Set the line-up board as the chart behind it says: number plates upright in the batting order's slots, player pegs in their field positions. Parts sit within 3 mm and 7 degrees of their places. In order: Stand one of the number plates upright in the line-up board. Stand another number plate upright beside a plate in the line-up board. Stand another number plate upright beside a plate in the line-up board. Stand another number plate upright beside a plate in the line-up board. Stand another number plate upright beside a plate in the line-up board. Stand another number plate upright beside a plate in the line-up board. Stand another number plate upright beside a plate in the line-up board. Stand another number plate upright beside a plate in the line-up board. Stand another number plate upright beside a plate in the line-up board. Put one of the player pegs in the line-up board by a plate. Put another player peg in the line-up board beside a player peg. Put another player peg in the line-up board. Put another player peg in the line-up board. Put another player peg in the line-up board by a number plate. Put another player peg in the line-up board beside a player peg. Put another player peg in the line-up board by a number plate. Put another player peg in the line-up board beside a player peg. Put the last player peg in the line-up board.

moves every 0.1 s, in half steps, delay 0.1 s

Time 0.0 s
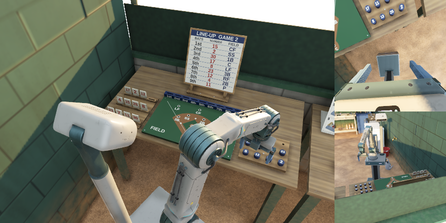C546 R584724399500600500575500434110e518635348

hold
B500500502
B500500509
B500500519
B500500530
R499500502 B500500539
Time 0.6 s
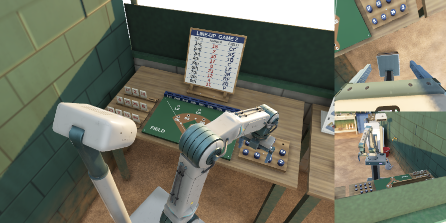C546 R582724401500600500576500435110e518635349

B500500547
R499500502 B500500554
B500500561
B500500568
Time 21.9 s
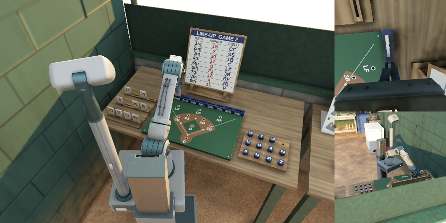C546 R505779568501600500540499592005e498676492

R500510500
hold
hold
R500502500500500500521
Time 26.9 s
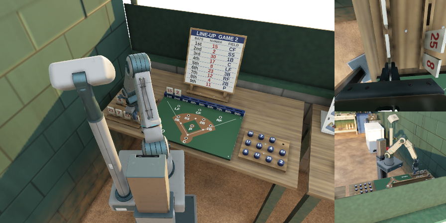C546 R436785516501600500540500592005e462653473

R500470500
R502444501
R502420501
R508400503
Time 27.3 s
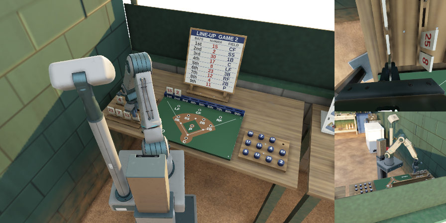C546 R436777516501600500540499592005e463651469

R519398508
R547422523
R575454536
R595482545
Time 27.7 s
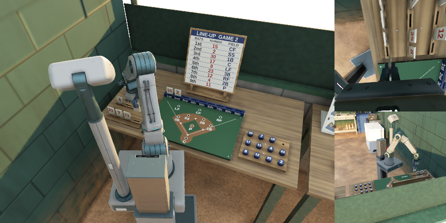C546 R442760519500600500540499592005e469643458

R600496549
R603504548
R604508549
R604506549
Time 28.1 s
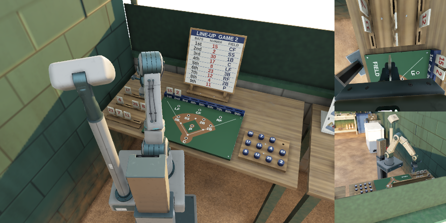C546 R462759529500600500540500592005e477644461

R602506550
R602506550
R602506550
R600508551
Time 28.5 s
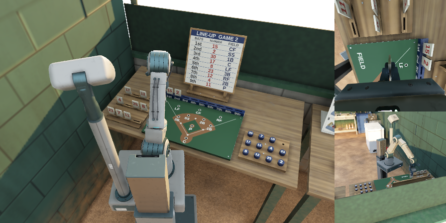C546 R481760537500600500540500592005e485648467

R598510552
R595514555
R596516558
R588524562
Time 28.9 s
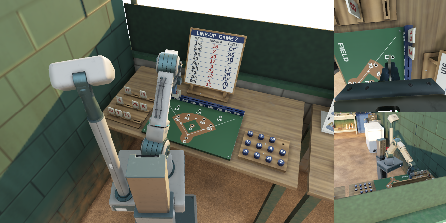C546 R503762549500600500540500592005e494655474

R578532563
R558544554
R539548539
R520542521
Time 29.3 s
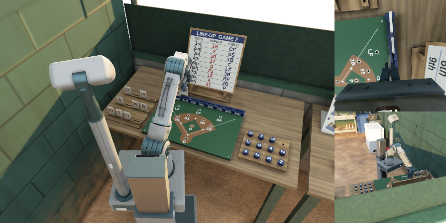C546 R517770561500600499540500592005e502667483

R507528507
R500514500
hold
hold
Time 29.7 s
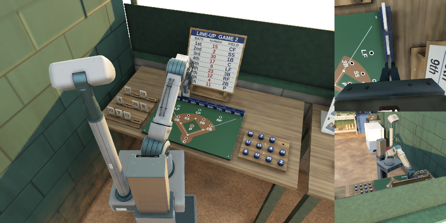C546 R519775562501600500540500592005e504672487

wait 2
R500502500
R498506499
R498508499
R498510499
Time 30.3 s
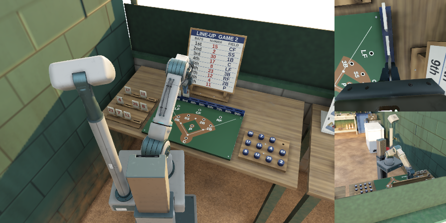C546 R519775562501600500540500592005e504672487

R501512498
R501514498
R500512500
R500512500
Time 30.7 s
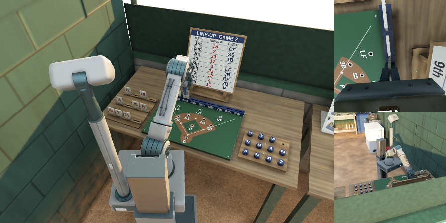C546 R519778562501600500540500592005e504673488

R500512500
R500512500
R500512500
R500508500
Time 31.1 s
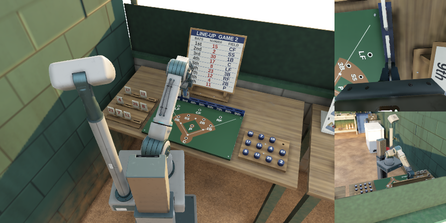C546 R519780562501600500540500592005e504674488

R500504500
hold
hold
R500502500500500500521
hold
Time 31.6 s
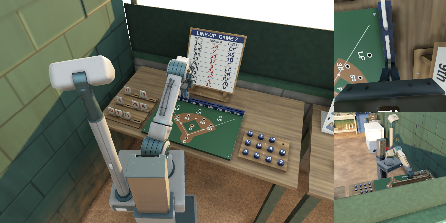C546 R519781562501600500540500592007e504675489

hold
hold
R500492500
R500478500
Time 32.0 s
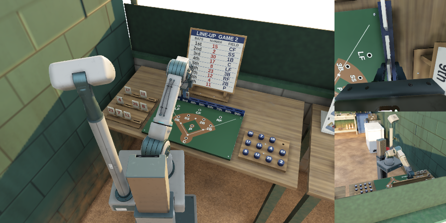C546 R519781562501600500540500592026e505675489

R498452499
R496426499
R472424505
R432448514
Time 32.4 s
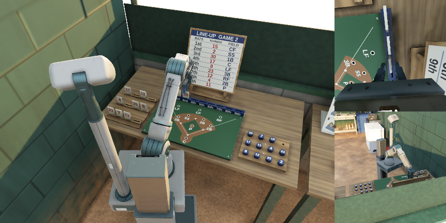C546 R518771562501600500540500592026e504671486

R398478522501498503500
R383498527
R384506525501500506500
R384508525501500506500
